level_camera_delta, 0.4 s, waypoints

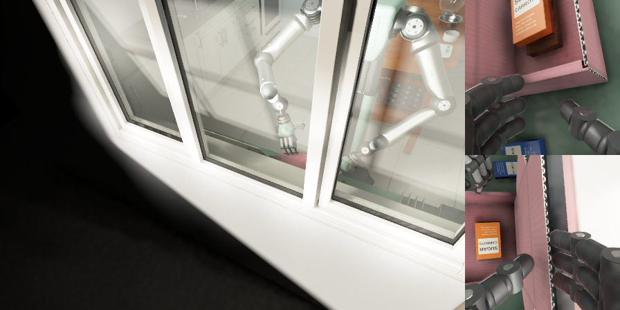R 174 1093 1032, 22 86 -46, -49 -31 -81, 16, tips 0 -17 145, 23 15 147, 0 17 146, -23 15 147. L 366 1298 1023, -70 71 -9, 54 60 59, 30, tips 0 25 145, 23 -25 146, 0 -23 146, -23 -23 146. Base. Camera 1365, -8 72 69, 99 11 0

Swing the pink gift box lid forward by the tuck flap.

R504504508495500503485t500508500i500492500m500492500r500491500 L500502500500500499499t500500499i500504501m500500500r500500500 B500500500
